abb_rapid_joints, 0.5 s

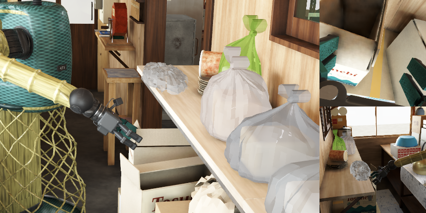R joints 114 61 49 94 135 20 -45, 896 -369 975, 62 53 -59, 68 -73 6, 112. Torso joints 635. Camera 1876 -1754 1580, -52 81 -28, 84 55 4
MoveAbsJ [113.6,60.9,49.3,93.9,134.6,19.5,-44.7], vmax, fine, tool0;
g_MoveTo 111.9;
Set_torso [635.2];

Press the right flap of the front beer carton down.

MoveAbsJ [112.0,56.1,50.8,90.4,135.3,19.0,-42.9], vmax, fine, tool0;
